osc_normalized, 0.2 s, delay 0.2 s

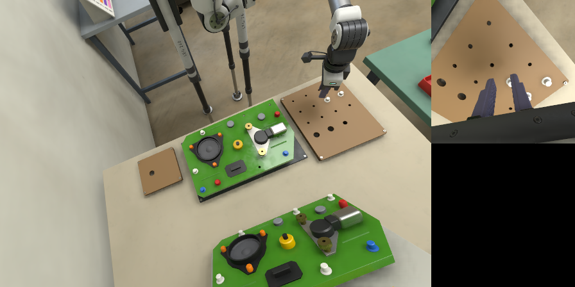R 640 233 66, 0 -1 -100, -82 57 -1, 25. Base. Camera 964 -179 705, -44 -2 -90, 37 91 -20

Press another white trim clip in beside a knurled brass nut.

[0.030, 0.169, -0.055, -0.013, 0.003, 0.036, 0.55, 0.000, 0.000, 0.000]
